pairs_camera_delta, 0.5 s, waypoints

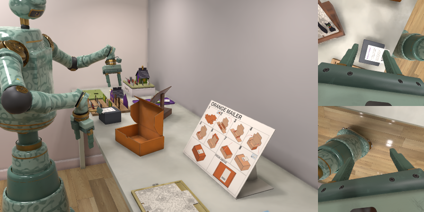R -336 157 1297, -2 89 46, 74 32 -59, 90. L -277 -134 1798, 18 98 -2, -84 14 -53, 62. Base. Camera 1456, 3 -95 -30

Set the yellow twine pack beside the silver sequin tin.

R: position x=+0 y=+1 z=-1 rotation rx=+0.0 ry=+0.0 rz=+0.0 | L: position x=+0 y=+0 z=-1 | base forward=-29 left=+112 turn_left=-11.6
